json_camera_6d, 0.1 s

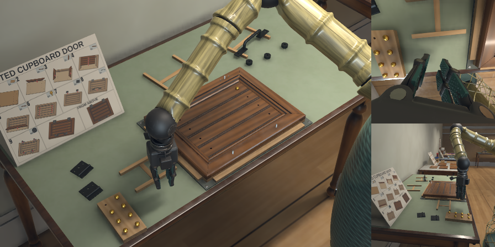R -67 163 1639, 0 71 71, 96 -20 20, 28. Base. Camera 1361, 1 -71 -70
{"arm": {"position": [-0.067, 0.163, 1.639], "rotation": [-0.283, -0.678, 0.679, 0.959, -0.198, 0.203], "gripper": 0.028}, "base": [0.000, 0.000, 0.000]}

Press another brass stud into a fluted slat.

{"arm": {"position": [-0.092, 0.199, 1.604], "rotation": [-0.398, -0.645, 0.652, 0.917, -0.271, 0.292], "gripper": 0.028}, "base": [0.000, 0.000, 0.000]}
